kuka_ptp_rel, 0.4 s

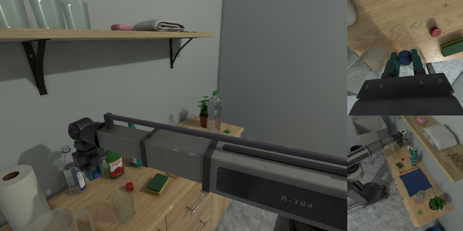R joints -13 142 142 0 -90 -165, 715 158 168, 0 0 -100, -3 -100 0, 30. Torso joints 681. Base. Camera 151 359 608, 59 -70 -39, -77 -63 -4

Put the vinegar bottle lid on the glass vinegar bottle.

GRIP(0.0)
SET_torso({t1 40.0})
